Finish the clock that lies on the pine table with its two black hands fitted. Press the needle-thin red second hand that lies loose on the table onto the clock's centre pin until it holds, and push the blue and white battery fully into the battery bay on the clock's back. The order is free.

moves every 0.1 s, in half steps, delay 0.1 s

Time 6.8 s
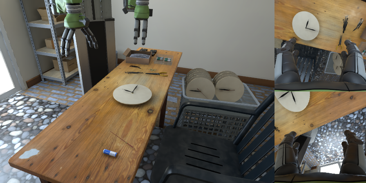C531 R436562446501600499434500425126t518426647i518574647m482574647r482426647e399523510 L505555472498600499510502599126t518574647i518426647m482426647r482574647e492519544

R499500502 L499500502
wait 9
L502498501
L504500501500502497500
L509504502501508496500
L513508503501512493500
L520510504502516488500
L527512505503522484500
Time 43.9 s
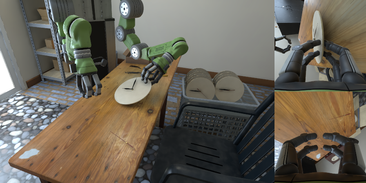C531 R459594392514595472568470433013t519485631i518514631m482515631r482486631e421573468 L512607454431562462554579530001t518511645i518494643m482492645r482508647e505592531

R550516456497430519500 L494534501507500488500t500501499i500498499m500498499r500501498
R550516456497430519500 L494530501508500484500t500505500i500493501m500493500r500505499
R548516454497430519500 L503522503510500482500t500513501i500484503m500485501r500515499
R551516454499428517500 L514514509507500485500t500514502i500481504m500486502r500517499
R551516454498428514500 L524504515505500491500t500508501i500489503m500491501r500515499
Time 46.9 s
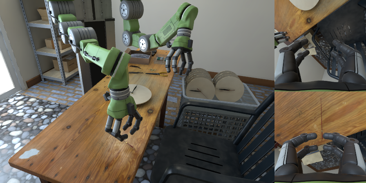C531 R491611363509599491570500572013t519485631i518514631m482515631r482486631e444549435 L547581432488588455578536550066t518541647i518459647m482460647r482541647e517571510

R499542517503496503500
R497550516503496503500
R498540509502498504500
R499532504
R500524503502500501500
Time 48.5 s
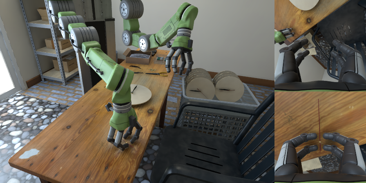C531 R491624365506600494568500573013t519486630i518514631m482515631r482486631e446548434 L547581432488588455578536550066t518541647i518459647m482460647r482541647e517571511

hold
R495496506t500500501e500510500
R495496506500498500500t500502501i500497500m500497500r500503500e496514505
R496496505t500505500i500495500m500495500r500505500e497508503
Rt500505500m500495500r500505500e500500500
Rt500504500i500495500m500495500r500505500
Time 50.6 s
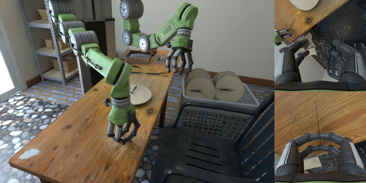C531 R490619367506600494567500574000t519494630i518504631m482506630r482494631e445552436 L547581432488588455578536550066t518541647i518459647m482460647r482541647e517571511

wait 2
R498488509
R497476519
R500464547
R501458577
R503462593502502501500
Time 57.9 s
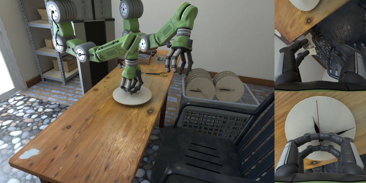C531 R495616445501600499568500573000t519494629i518505630m482505629r482494630e433578484 L546581432488588455578536550066t518541647i518459647m482460647r482541647e518571510

R497502500
R497498500
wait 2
Ri500496498m500496499r500505498
Rt500501499i500499499m500498499r500502499
Rt500499500i500501500m500501500r500499500
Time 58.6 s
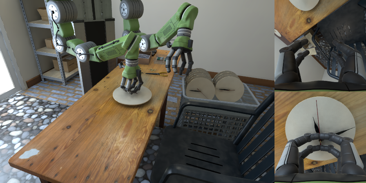C531 R495616445500600500568500573000t519494630i518505630m482506630r482494631e433577484 L547581432488588455578536550066t518541647i518459647m482460647r482541647e517571510

Rt500498500i500502500
Rt500497500i500503500m500502500r500498500
Rt500496500i500505500m500504500r500497499
Rt500491500i500510500m500510500r500491499
Rt500490501i500511501m500514501r500490500
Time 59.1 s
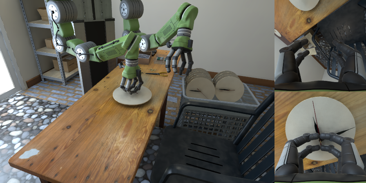C531 R495616445500600500568500573003t519490630i518509630m482508629r482491631e433577484 L547581432488588455578536550066t518541647i518459647m482460647r482541647e517571510

Rt500493500i500508500m500514501
Rt500497500m500511501
Rm500506501
R499498502i500501500m500498500
Rm500495500
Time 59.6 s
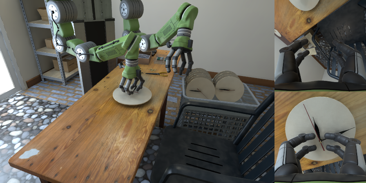C531 R495616445500600500568500573021t519481630i518518630m482524630r482482631e433577484 L547581432488588455578536550066t518541647i518459647m482460647r482541647e517571510

hold
hold
hold
R499496502
R499490502
R498480499
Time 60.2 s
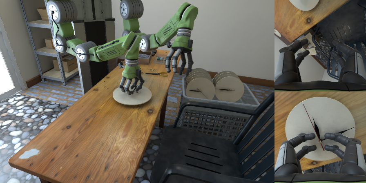C531 R495616445500600500568500573021t519481630i518518630m482519630r482482631e433577484 L547581432488588455578536550066t518541647i518459647m482460647r482541647e517571510

R493452486497500497500
R490426471492500494500t500497500i500503500m500503500r500497499
R485426446485500487500t500491500i500509500m500509500r500491499e492466488
R479440425480500483500t500487501i500514501m500514501r500486501e486488486
R477448415477500481500t500486506i500517509m500517509r500483509
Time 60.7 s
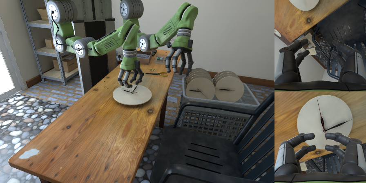C531 R493602436507599492568501573031t519476631i518523631m482523630r482477630e431570482 L547581432488588455578536550066t518541647i518459647m482460647r482541647e517571510

R477450415477500481500t500486512i500515512m500514512r500486512
R478448414475500479500t500491510m500510510r500490510
R477450415474500481500
R477450415474500481500i500501501
R479454420479500482500
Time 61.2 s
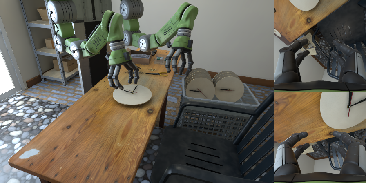C531 R488588413524593472568505573065t519460642i518541643m482541643r482459643e428573476 L547581432488588455578536550066t518541647i518459647m482460647r482541647e517571510

R485472449486500488500
Rt500499500
hold
R499498504
hold
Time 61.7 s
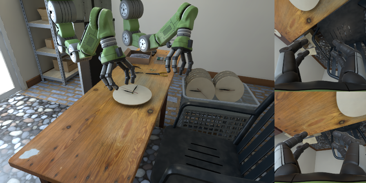C531 R486583403530588464569506573066t519459643i518541643m482541643r482459643e427574473 L547581432488588455578536550066t518541647i518459647m482460647r482541647e517571510

hold
hold
hold
hold
hold
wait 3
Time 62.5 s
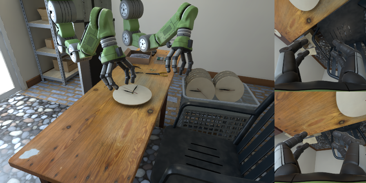C531 R486583403530588464569506573066t519459643i518541643m482541643r482459643e427574473 L547581432488588455578536550066t518541647i518459647m482460647r482541647e517571510

hold
hold
hold
hold
hold
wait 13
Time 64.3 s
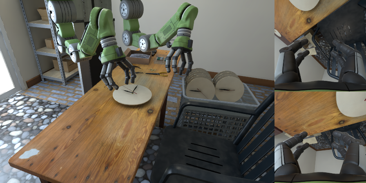C531 R486583403530588464569506573066t519459643i518541643m482541643r482459643e427574473 L547581432488588455578536550066t518541647i518459647m482460647r482541647e517571510

hold
hold
hold
hold
hold
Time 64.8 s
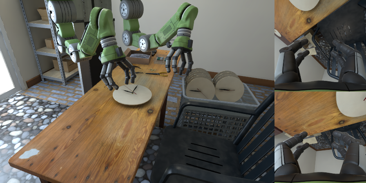C531 R486583403530588464569506573066t519459643i518541643m482541643r482459643e427574473 L547581432488588455578536550066t518541647i518459647m482460647r482541647e517571510

hold
hold
hold
hold
hold
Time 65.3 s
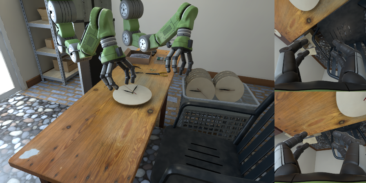C531 R486583403530588464569506573066t519459643i518541643m482541643r482459643e427574473 L547581432488588455578536550066t518541647i518459647m482460647r482541647e517571510

done
